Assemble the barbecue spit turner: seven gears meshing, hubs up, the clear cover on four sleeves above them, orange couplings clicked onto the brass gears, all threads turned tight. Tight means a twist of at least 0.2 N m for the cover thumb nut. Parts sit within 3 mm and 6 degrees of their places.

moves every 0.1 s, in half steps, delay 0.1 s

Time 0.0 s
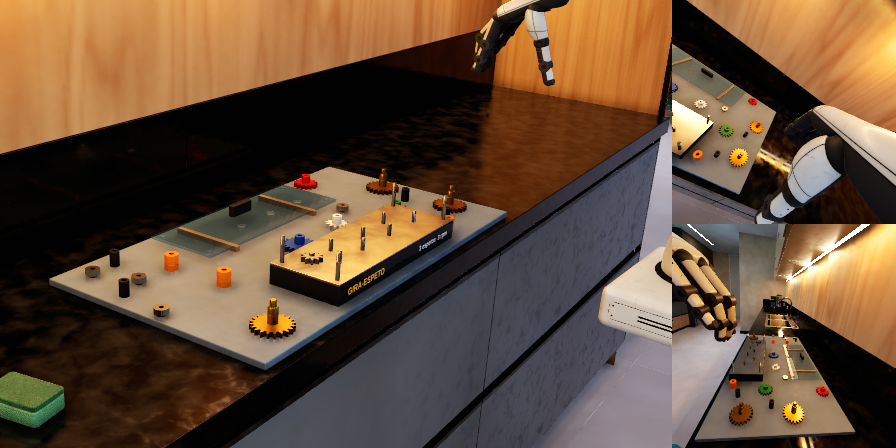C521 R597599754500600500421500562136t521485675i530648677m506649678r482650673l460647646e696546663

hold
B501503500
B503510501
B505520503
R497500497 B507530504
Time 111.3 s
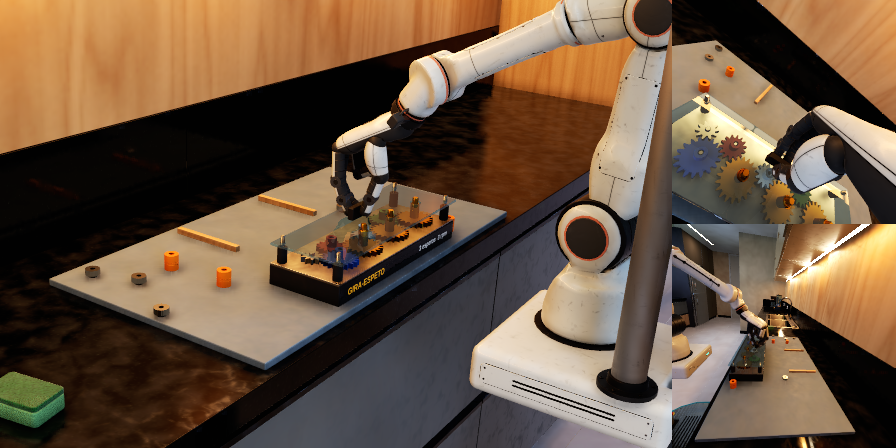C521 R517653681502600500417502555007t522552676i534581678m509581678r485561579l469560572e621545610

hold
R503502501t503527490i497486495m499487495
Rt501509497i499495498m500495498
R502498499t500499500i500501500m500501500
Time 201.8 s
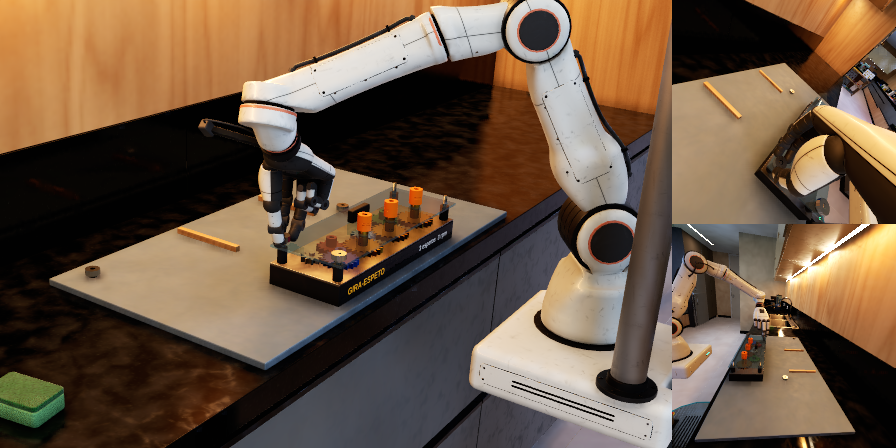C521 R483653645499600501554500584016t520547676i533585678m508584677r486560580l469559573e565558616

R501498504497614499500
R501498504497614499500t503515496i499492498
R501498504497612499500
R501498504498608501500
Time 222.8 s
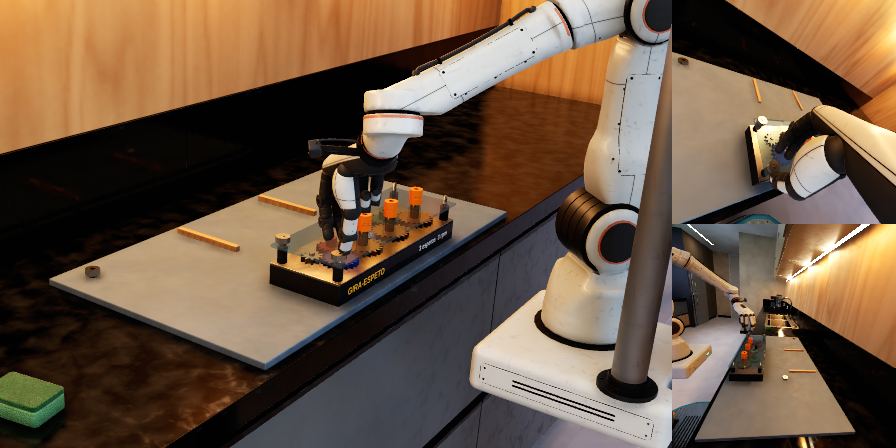C521 R507647628498600506471494596032t522540677i534593678m509593677r486557593l469555584e616544617

R501522502t500504500i500498501m500498501
R501528502498502501500t500506500i500496501m500496501
R501528502i500495500m500496500
R503516501t500505500i500493500m500494500
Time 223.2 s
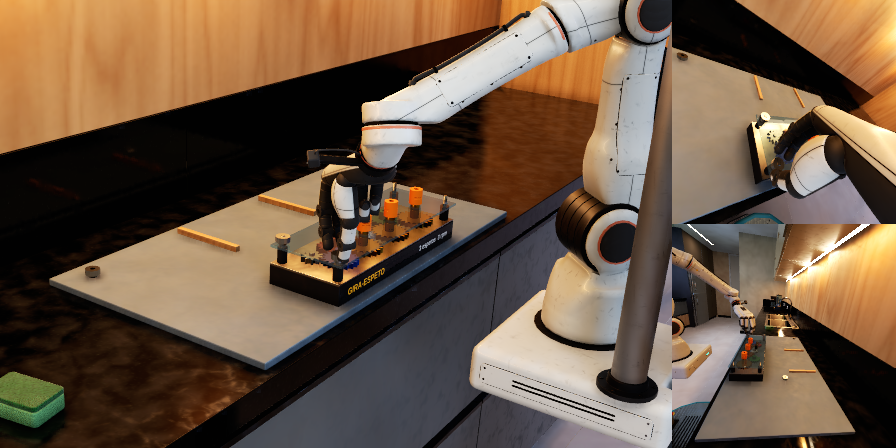C521 R507653628498600505472495596023t522545677i534590679m509590678r486557593l469555584e613544616

R503504501500504500500t500502500i500493500m500494500
R501498502500516500500t500500499i500494500
R501500502500532500500t500507498i499496498m500497498
R499500503500564500500t502521493i498491496m500492495r499500497l501501497
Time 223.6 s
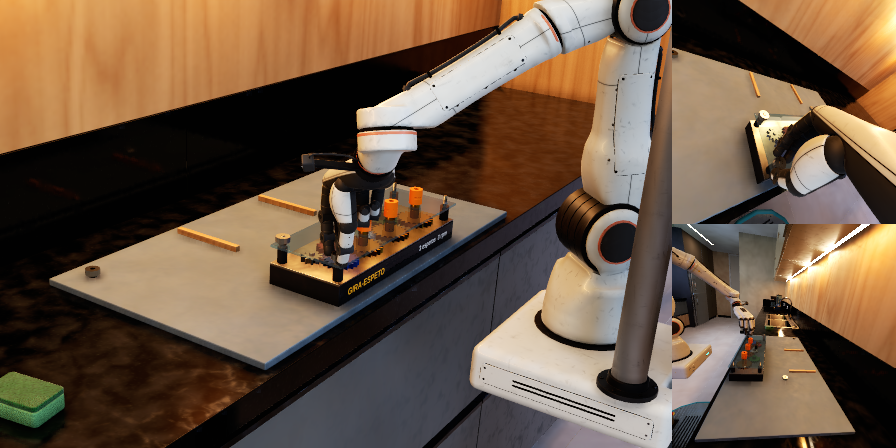C521 R507653629499600505484495599018t522545677i534585679m509585678r486557593l469555584e609545615

R499500503499592498500t503534488i497485494m500487493r500500496l501501496
R497500503499604498500t505537486i497483494m499486494r500500496
R497500503499606498500m499485493r500500496l501501496
R500500504499608498500t512534487r500500496
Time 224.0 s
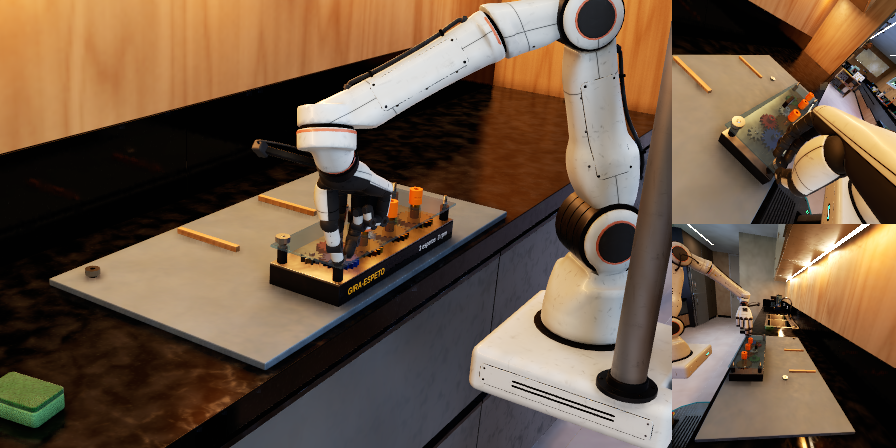C521 R507653629502600505554495584012t512550675i535582677m508585677r486557589l470557580e585549611

R502498506499608498500t517533487m500483492r500501496l501501497
R500498506500606500500t519533487i496484494m499485493r500501496l500501497
R500498506497602499500
R499498509498562501500t520531488i495482493m499489495r499501496l500501497
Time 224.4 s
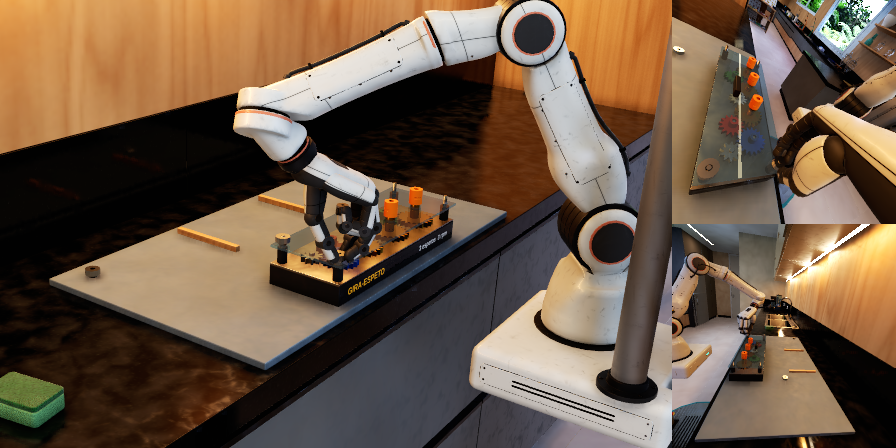C521 R507654628506600502598494521007t511553674i535584678m508580675r486558584l470558576e570556615

R500498511498524501500t522530488i495480492r499501496l500501497
Ri495477491m500497500l500501497
R499496513t523529489m500499500r500502498
Rt517522492i496483493
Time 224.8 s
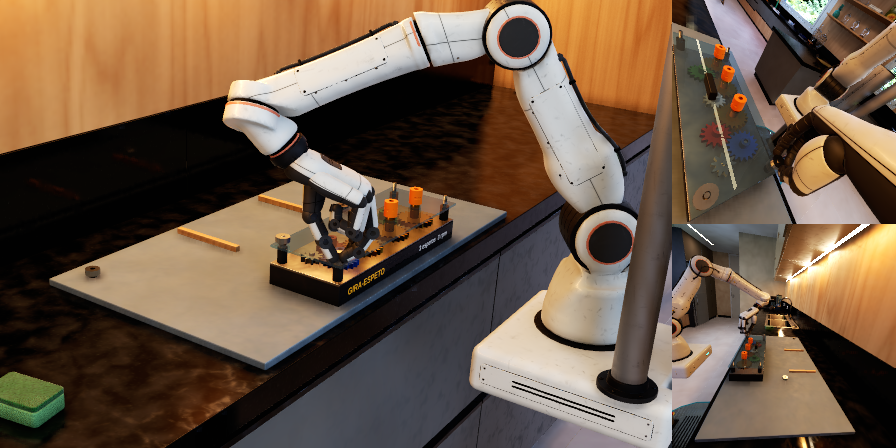C521 R507654628506600500599494510004t511555674i535585678m508575674r486559580l469559573e568556617

Rt506507498i498494498m500499499r500500501l500500501
R499494513t500499500i500501500m500500499
R501492513t500499500i500501500m500501499
R500490511t501498500i500502500m500502500
R500490511t502498500i500502500m500502500
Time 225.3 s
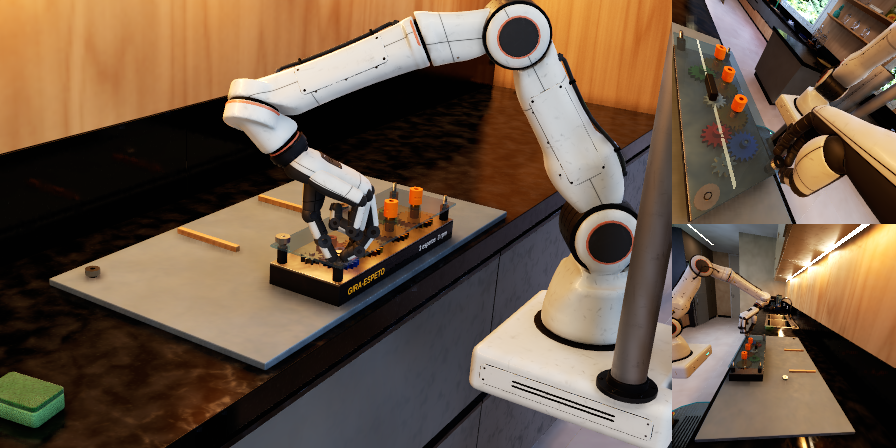C521 R507653628506600500599494510009t509552674i535587679m507577673r486559581l469559574e569556617

R500488511t504494501i500505500m500506501r500499502l501499501
R499474509t508488502i499506500m501514503r500497504l500500504
R495458508501496502500t510488502m502516503r500499509l501498506
R476452505500488500500t507493502m502511503l500499505
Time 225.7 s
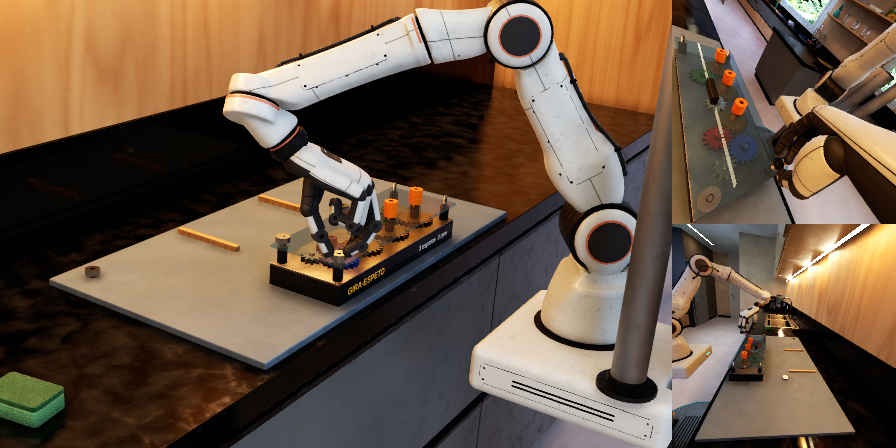C521 R507649629505600501599495511025t515543675i534593678m508588676r486557584l469559576e570555617

R453458507500474500500m501503501r500500505l502497505
R431482510498452501500r500500503l501498504
R415502514496430501500t501500500r500500503l501498504
R399516516497418503500l500500503
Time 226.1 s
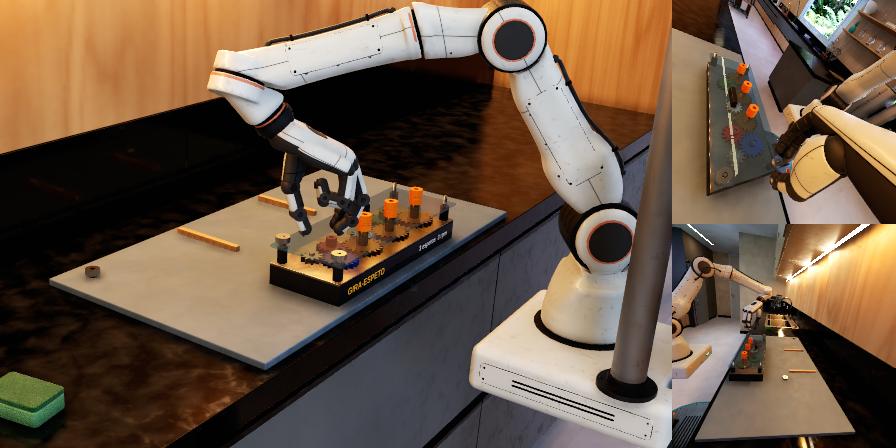C521 R495643631505600500593495536034t520539677i534594678m509594678r486557592l470555582e563560615

R385518519498412505500t501500500r500500502
R379518519498410505500
R376518518498410505500
R374518517498410507500
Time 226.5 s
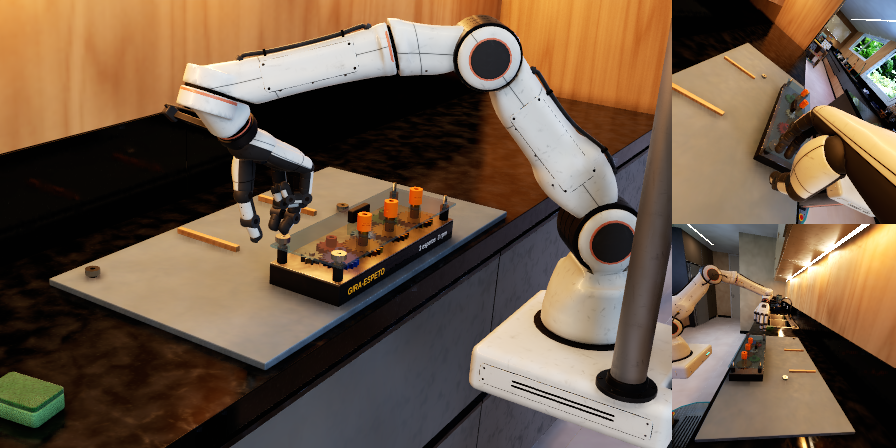C521 R470647635506600499553497585034t521539677i534594678m509594678r486557594l470556585e554566611

R375518516498410507500
R378516517499410509500
R376516518497410510500
R374516519497410510500
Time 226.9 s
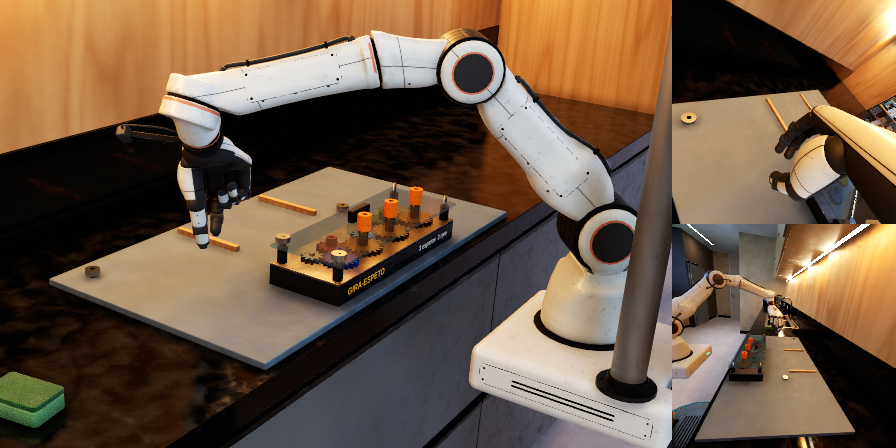C521 R443652638506600500490500600034t521539677i534594678m509594678r486557594l470556585e550570612

R376518518497412510500
R384516517497416510500
R393512518498422511500
R403510516498432511500
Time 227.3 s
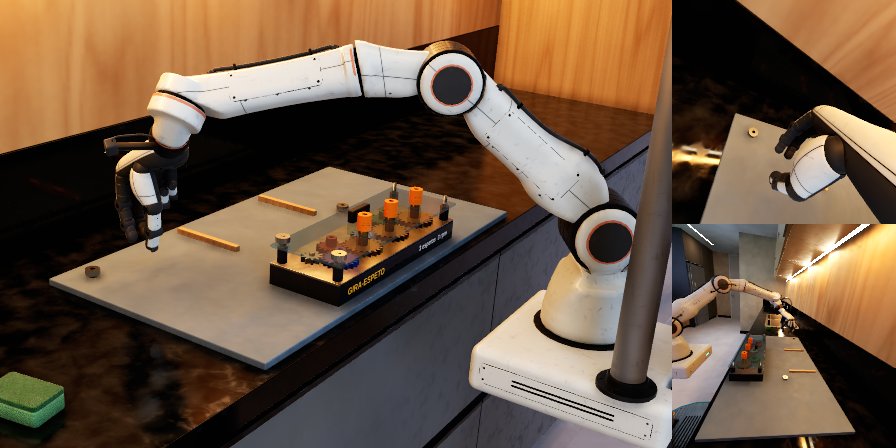C521 R418657641505600501433503574034t521539677i534594678m509594678r486557594l470556585e542579618

R420508514497444510500
R442504512497458510500
R461500509499472509500
R480498503498486507500
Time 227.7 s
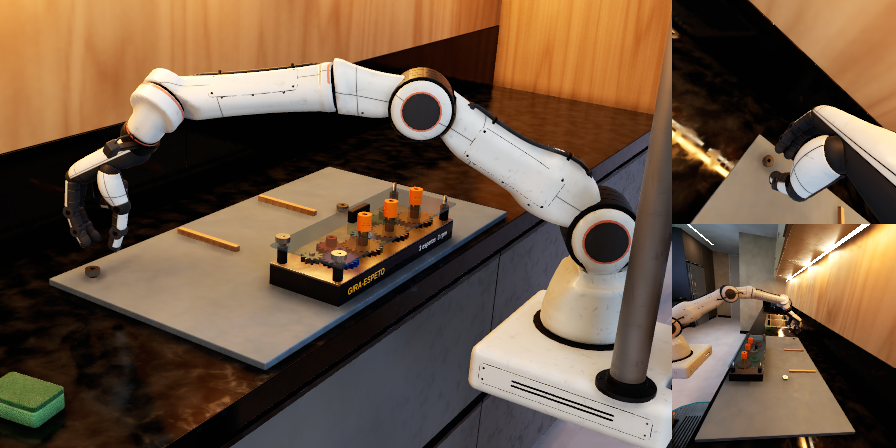C521 R402659644503600501410502544034t521539677i534594678m509594678r486557594l470556585e535590623

R493498503
hold
hold
R503512501
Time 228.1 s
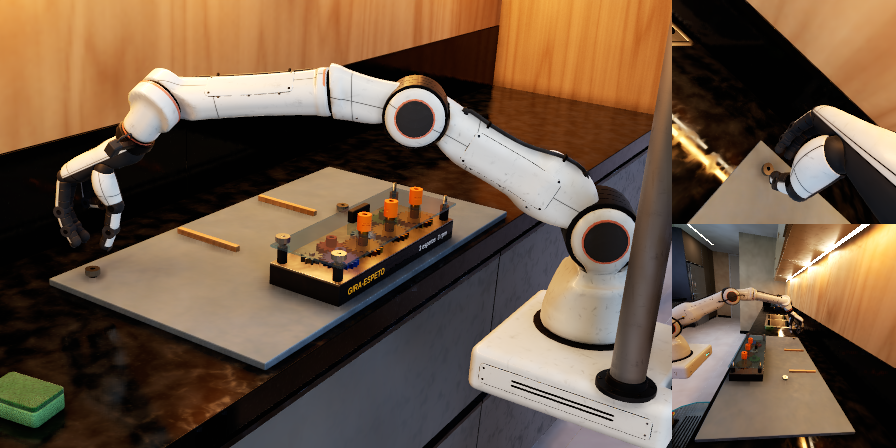C521 R400659644501600500408501540034t521539677i534594678m509594678r486557594l470556585e535590624

R503530501501500502500
R503544501
R502548499
R502542499
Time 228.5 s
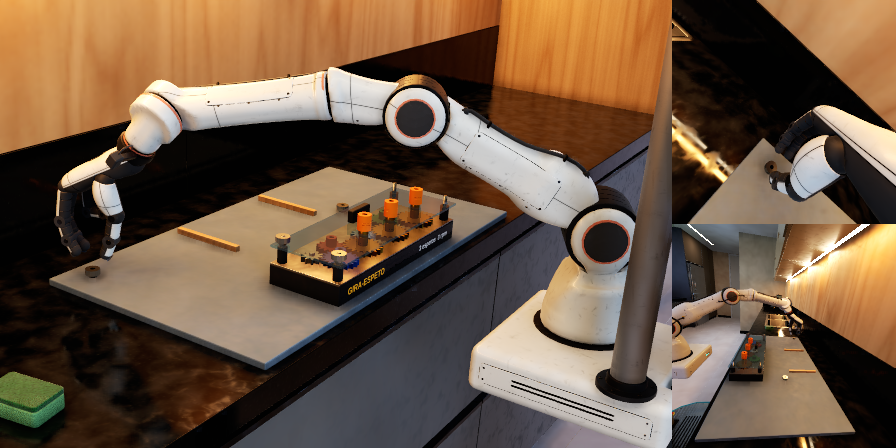C521 R400667644500600500408500540034t521539677i534594678m509594678r486557594l470556585e535591624

R502532499
R503516501
hold
hold
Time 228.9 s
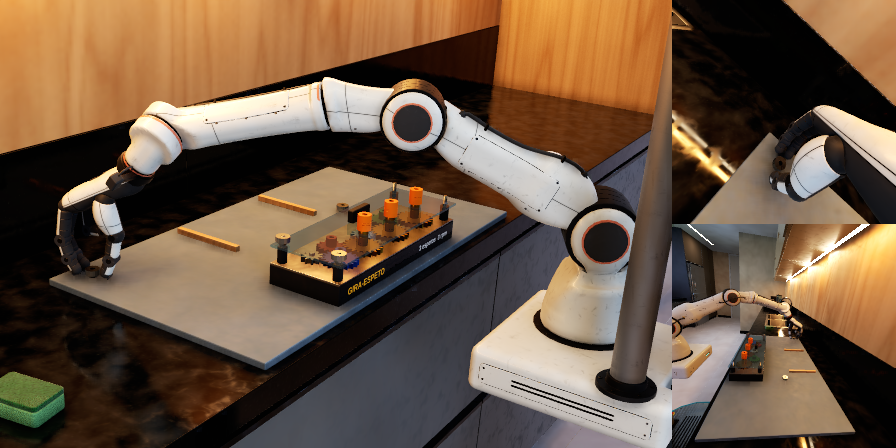C521 R400673644500600500408500540034t521539677i534594678m509594678r486557594l470556585e534592624

Rt500503500i500496500m500498501
Rt500505500i500494500m500496501
Rt500505500i500493500m500495500
Rt500505500i500493500m500494500
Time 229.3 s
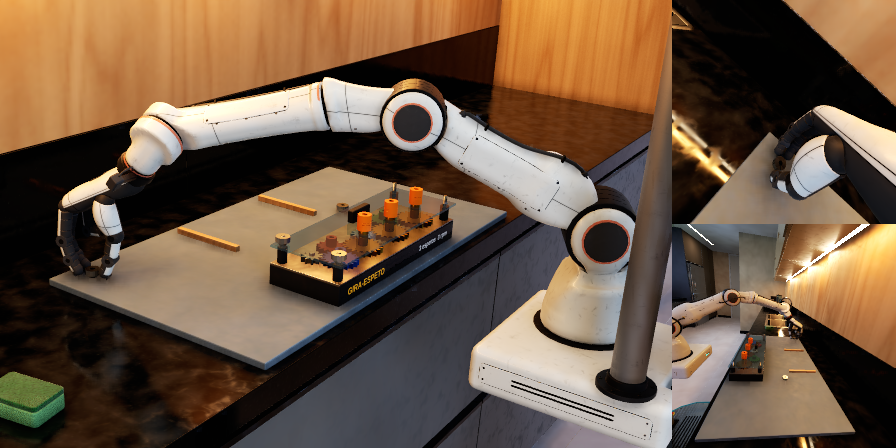C521 R400673644500600500408500540025t521543677i534588679m509591678r486557594l470556585e534592624

Rt500505500i500493500m500494500
Rt500505500i500493500m500494500
Rt500500499i500498499m500494499
Rt500504499i499495499m500498499
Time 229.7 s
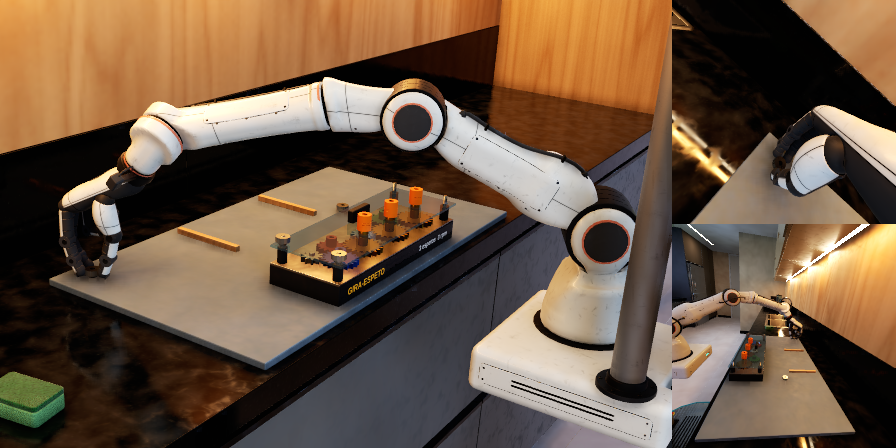C521 R400673644500600500408500540018t521544677i534584679m509585679r486557594l470556585e534592624

Rt501511497i499494498m499497498r500501497l501500498
Rt501515496i499493498m499497498r500500496l501500496
Rm500496498r500500496
Ri498493497m500495498r500500496l501501496
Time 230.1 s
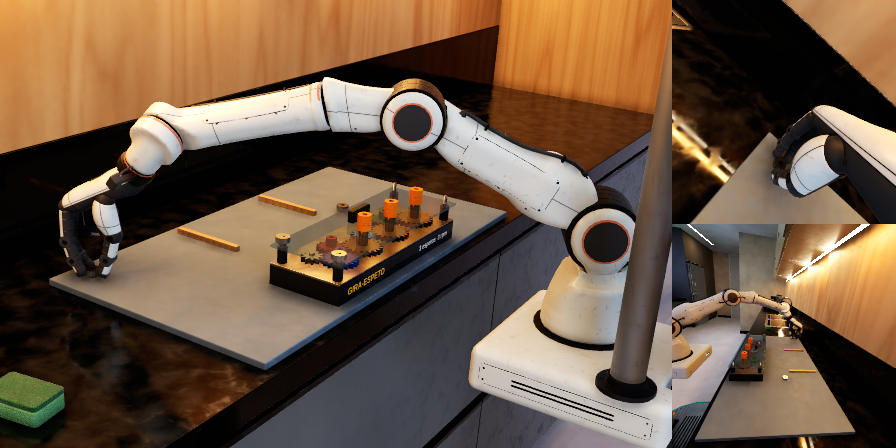C521 R400673644500600500408500540016t521546676i535583679m509584678r486557590l470556581e534592624

Rt502512497i498492497r500500496l501501496
Rr500500496
Rr500501496l500501497
Rr499501496l500501497
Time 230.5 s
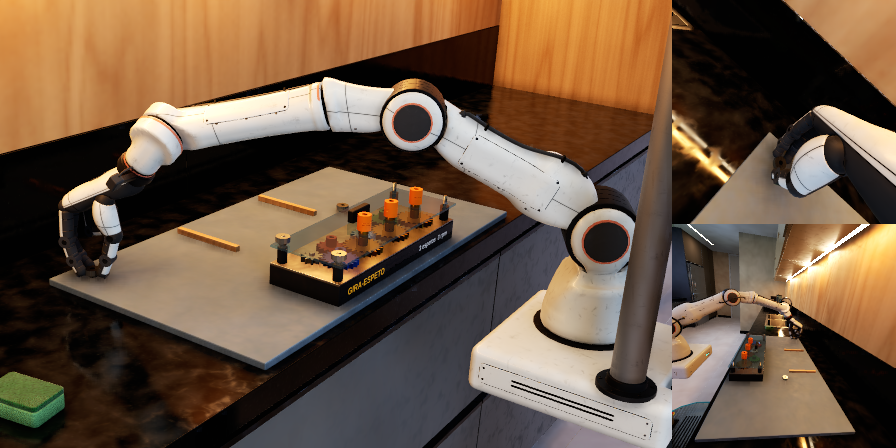C521 R400673644500600500408500540016t521546677i534583679m509584678r486557586l470557577e534592624

hold
Rr499501496l500501497
R504496499
hold
